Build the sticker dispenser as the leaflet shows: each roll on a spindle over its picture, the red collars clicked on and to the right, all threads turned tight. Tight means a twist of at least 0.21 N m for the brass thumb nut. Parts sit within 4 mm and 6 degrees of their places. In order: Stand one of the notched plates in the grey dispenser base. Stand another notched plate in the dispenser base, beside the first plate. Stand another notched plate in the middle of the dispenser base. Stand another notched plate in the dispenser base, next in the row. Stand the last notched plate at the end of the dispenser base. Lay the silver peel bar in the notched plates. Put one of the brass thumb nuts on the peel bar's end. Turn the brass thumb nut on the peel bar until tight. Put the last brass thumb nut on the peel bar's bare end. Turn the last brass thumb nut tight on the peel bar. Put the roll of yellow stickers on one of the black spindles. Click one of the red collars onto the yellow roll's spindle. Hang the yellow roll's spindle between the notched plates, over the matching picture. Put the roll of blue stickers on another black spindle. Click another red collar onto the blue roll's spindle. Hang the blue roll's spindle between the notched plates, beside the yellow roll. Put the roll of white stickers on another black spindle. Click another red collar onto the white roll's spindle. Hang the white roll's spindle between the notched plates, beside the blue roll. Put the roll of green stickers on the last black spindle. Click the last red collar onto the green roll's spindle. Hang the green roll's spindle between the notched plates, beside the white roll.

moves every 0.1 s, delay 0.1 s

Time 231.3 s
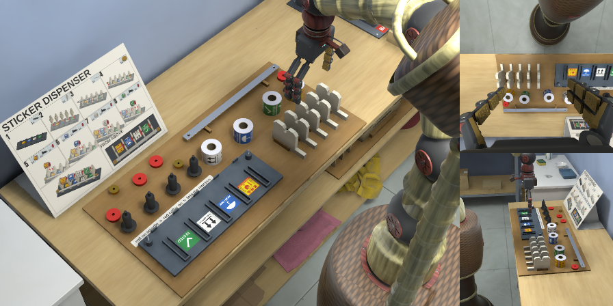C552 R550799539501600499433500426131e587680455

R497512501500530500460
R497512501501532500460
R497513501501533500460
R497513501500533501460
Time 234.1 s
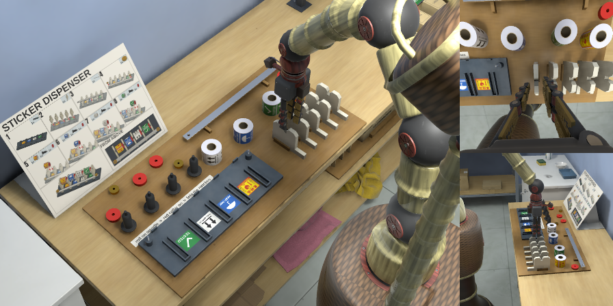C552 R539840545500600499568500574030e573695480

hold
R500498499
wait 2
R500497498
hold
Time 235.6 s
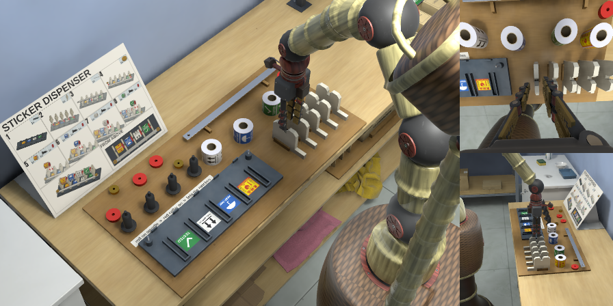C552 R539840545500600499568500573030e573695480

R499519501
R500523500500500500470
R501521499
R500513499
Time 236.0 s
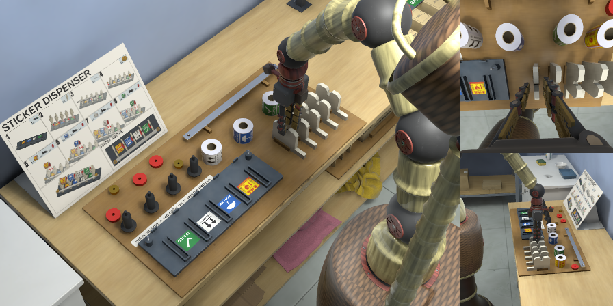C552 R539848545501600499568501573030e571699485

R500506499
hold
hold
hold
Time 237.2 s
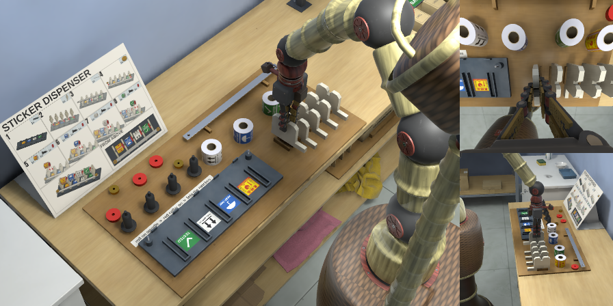C552 R538842544500600499563500577011e572696480

R472488467500468499500
R472496466499467499500
R473499467499467500500
R474499467499467500500
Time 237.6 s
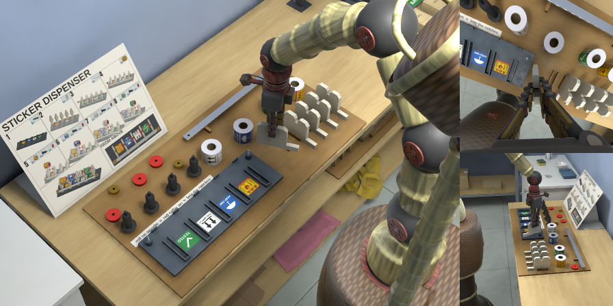C552 R527835531502600500524499597011e570692470

R474499466499467500500
R474499466499467500500
R473498467499467500500
R473498467499467500500
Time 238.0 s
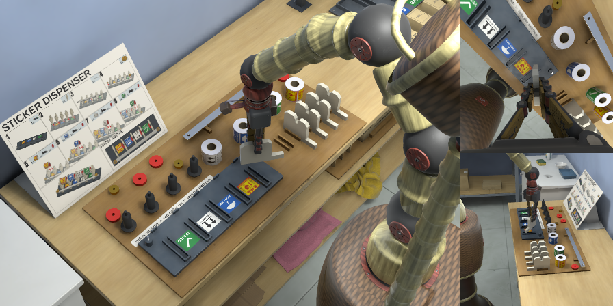C552 R515835517503600501476500597011e566691464

R473499467499467500500
R474499467499467500500
R474499467500467500500
R474499468500467501500
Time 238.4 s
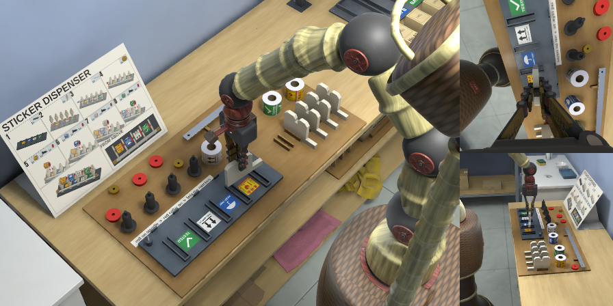C552 R504835503503600502433501574011e561691458

R474499468500467501500
R474498468500467501500
R473498468500467501500
R473498468500467501500
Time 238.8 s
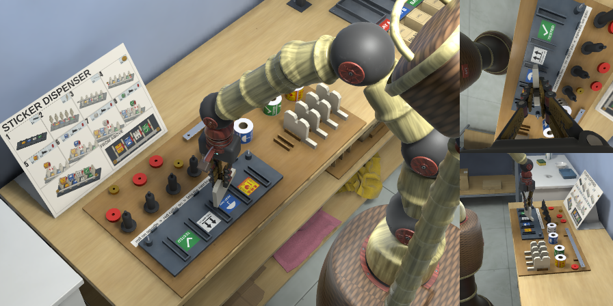C552 R492836489502600504406501534011e557691453

R473499468500467501500
R473499467500467501500
R474498467500467501500
R474498468500467501500
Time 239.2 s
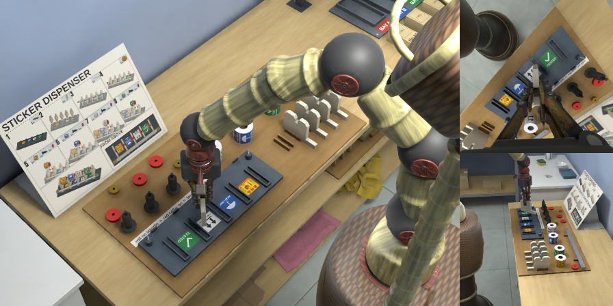C552 R480836475500600505401500486011e552692447

R474498468500467501500
R474500469500468501500
R478507473499472501500
R484515479499479501500
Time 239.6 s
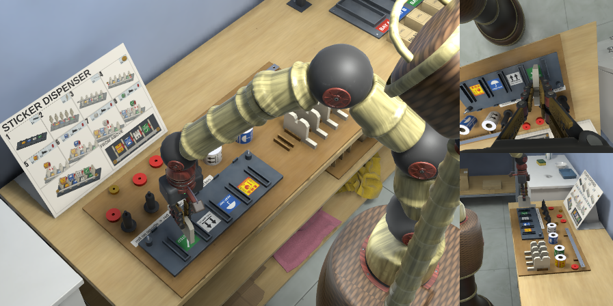C552 R469836462497600505419500442011e546694442

R492517489500488501500
R498514497
R501507501
hold
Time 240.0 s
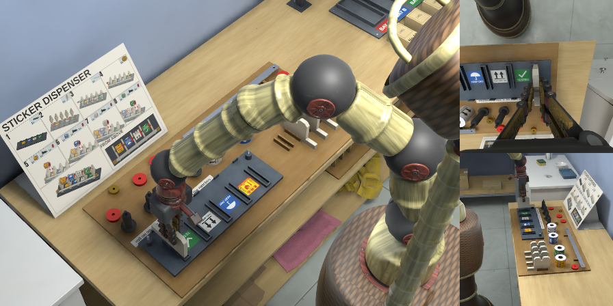C552 R464843456496600504432500426011e540698441

hold
hold
hold
hold
R502498501
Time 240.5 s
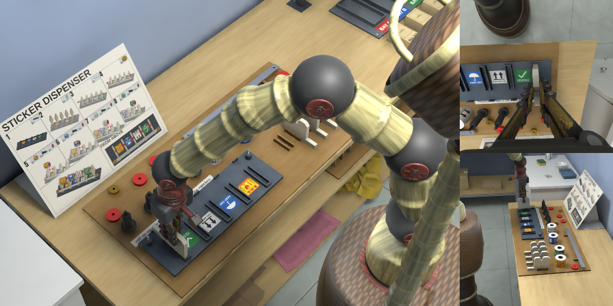C552 R464843456495600504432499427011e540698441

R503499502
hold
hold
hold
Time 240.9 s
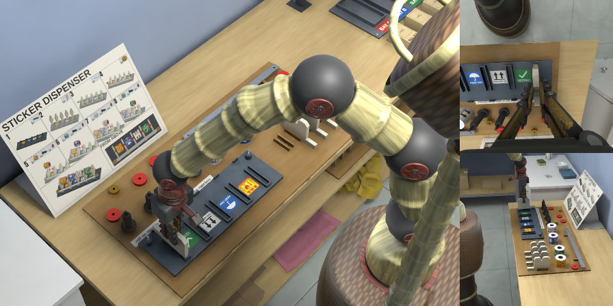C552 R464844456495600504432499427011e540698442

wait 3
R501498501
R500499503
R500501504
R500502503
R500502501
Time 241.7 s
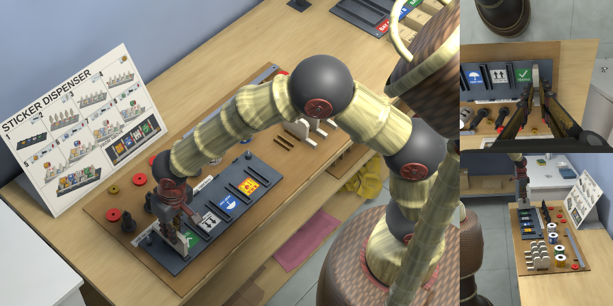C552 R464844457495600504432499427011e539699442

R501501500
R503500501
hold
R503500499
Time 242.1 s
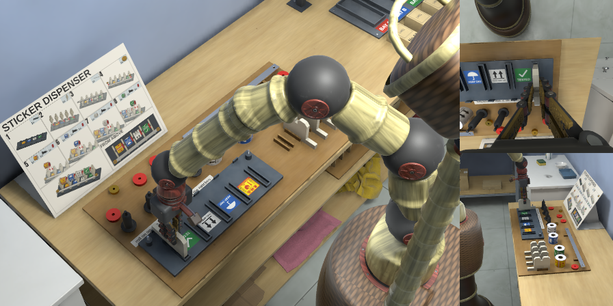C552 R464845458495600504432499427011e539699442

R503500498
R503500498
R502500499499500499500
R501501500498500498500
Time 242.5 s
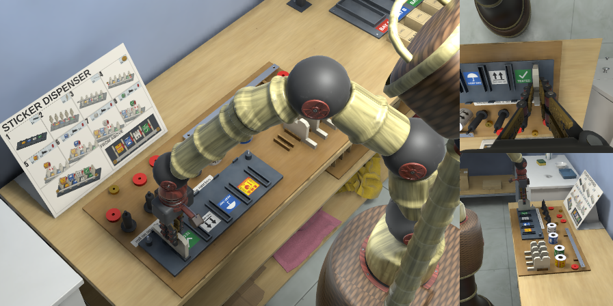C552 R464846457495600504432499427011e539699442

R500503501497500497500
R500503502497500497500
R500503502497500498500
R500502501498500499500
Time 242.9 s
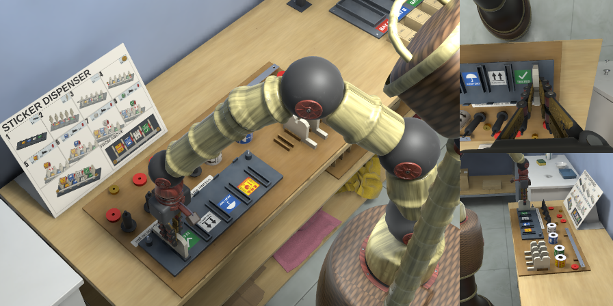C552 R464848458499600500432500427011e536701444

hold
hold
R501499500500500500513
hold
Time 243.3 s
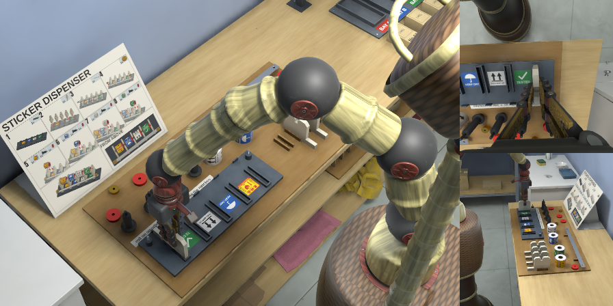C552 R463848458500600499432499427011e535702444

hold
hold
hold
hold
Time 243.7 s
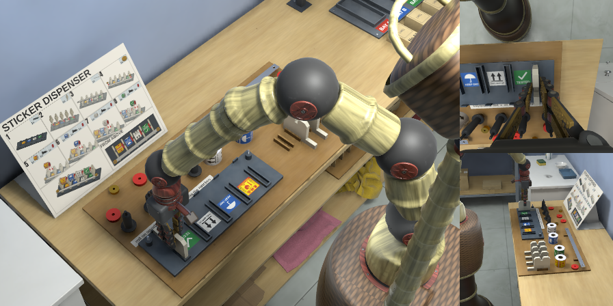C552 R463849458500600499432500427022e534702444

hold
hold
R502492501
R502483501
R504469503500502500500
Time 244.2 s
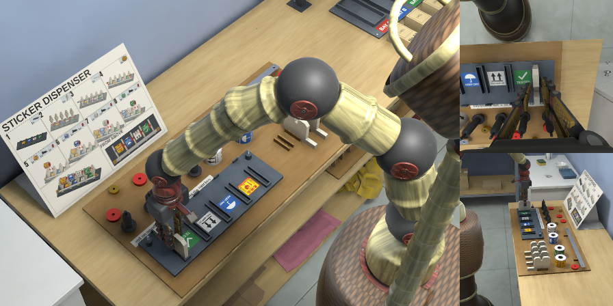C552 R463848458500600499432500427024e535702444

R508461507500507500500
R517466518500517500500
R526478529500526499506
R531490535499531499500
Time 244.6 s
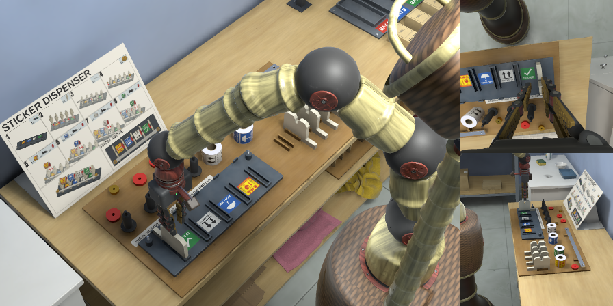C552 R466835461500600499424499435024e544695444

R531496536500533499500
R532499535500534499500
R532498535501533500500
R533498535501533499500
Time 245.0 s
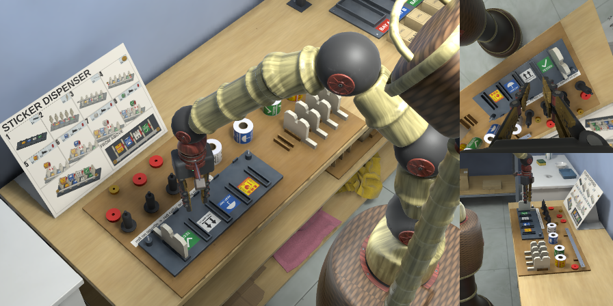C552 R479833476500600498403500478030e552692449

R533498536501533499500
R532499536501533499500
R532499536501533499500
R532499536501533499500
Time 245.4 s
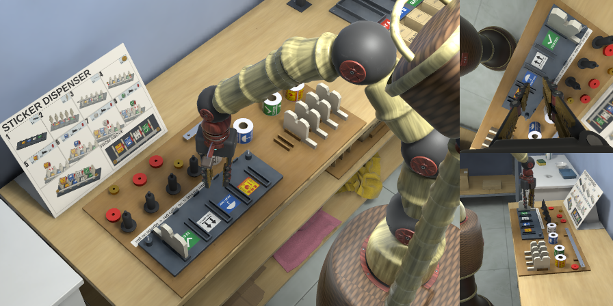C552 R492832491500600499403500526030e559690454

R532499536501533499500
R532498536501533499500
R532498536501533500500
R532499536501533500500
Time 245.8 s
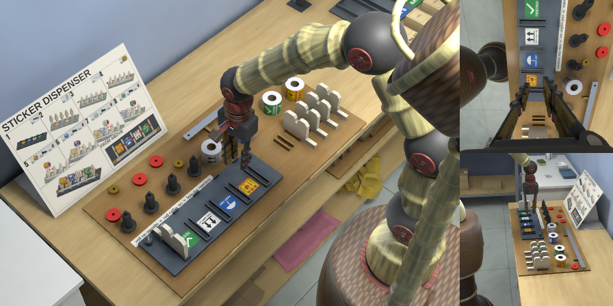C552 R505832506501600499427501568030e564690459

R532499535501533499500
R532499536501533499500
R532499536501533500500
R532499536501533500500
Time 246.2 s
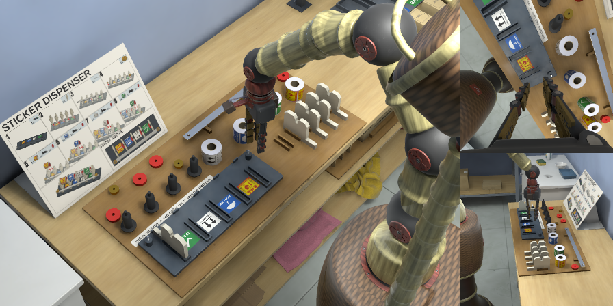C552 R519832521501600499467501595030e569690465

R532498536501533499500
R532498536501533499500
R531499535501533499500
R531499535501533499500
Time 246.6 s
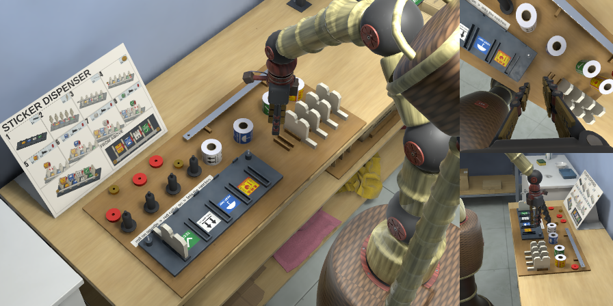C552 R532832537500600499516501599030e573691472

R531500535501532499500
R528508531501529500500
R522516524501523500500
R512518514501514499500
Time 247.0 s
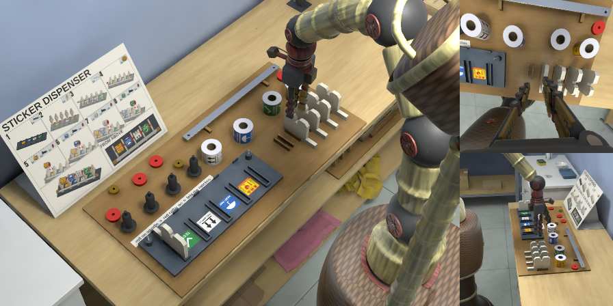C552 R544834551500600499558501581030e576694480

R504514505
R500508498
hold
hold
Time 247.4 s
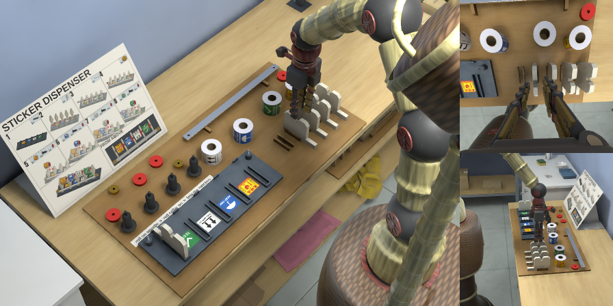C552 R548841555501600499568500573030e576697485

hold
hold
hold
hold
R499498498
